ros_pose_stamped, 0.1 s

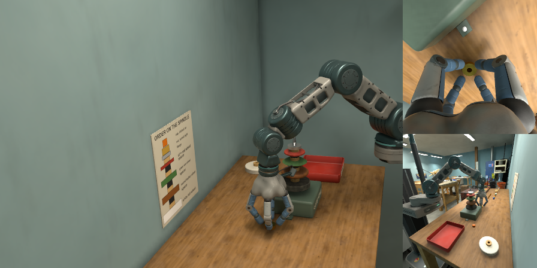R 555 344 32, 1 0 -100, -18 98 0, 38, tips 0 -29 157, 28 0 157, 0 28 157, -29 0 157. Base. Camera 217 1485 724, 41 -86 -32, -91 -41 -8
pose: {position: {x: 0.5546, y: 0.3444, z: 0.0316}, orientation: {x: -0.088, y: 0.996, z: -0.001, w: 0.006}}
gripper: {position: 0.0380}
thumb: {thumb_x: 0.0000, thumb_y: -0.0289, thumb_z: 0.1568}
index: {index_x: 0.0280, index_y: 0.0000, index_z: 0.1566}
middle: {middle_x: 0.0000, middle_y: 0.0281, middle_z: 0.1569}
ring: {ring_x: -0.0287, ring_y: 0.0000, ring_z: 0.1567}
base: {forward: 0.0000, left: 0.0000, turn_left: 0.000}

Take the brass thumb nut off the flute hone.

pose: {position: {x: 0.5533, y: 0.3377, z: 0.0662}, orientation: {x: -0.064, y: 0.998, z: -0.002, w: 0.005}}
gripper: {position: 0.0589}
thumb: {thumb_x: 0.0000, thumb_y: -0.0387, thumb_z: 0.1569}
index: {index_x: 0.0391, index_y: 0.0000, index_z: 0.1567}
middle: {middle_x: 0.0000, middle_y: 0.0392, middle_z: 0.1571}
ring: {ring_x: -0.0393, ring_y: 0.0000, ring_z: 0.1568}
